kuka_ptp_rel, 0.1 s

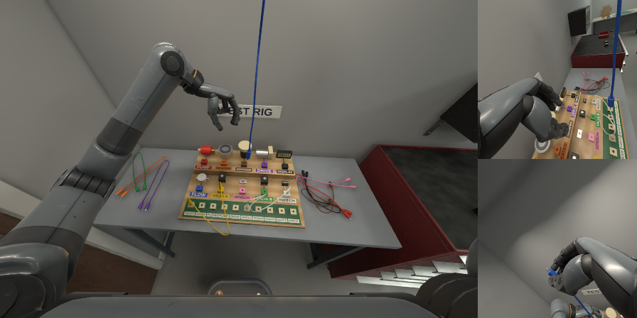R joints 109 69 -35 102 92 -74 112, 474 -30 829, 20 91 -37, 98 -21 2, 7, tips 18 33 123, 24 58 124, 6 56 124, -14 43 56. L joints 52 37 -22 105 83 -90 12, 551 38 335, -28 -20 -94, -58 81 0, 37, tips 17 -20 123, 26 -73 125, 6 -73 125, -13 -40 67. Torso joints 750. Base. Head 0 49. Camera 129 0 642, 66 0 -75, 0 -100 0

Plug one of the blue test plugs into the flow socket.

R: PTP_REL {A1 0.51, A2 -0.69, A3 -0.53, A4 -0.19, A5 -0.88, A6 -0.11, A7 1.21}
R: GRIP(0.0)
L: GRIP(36.4)
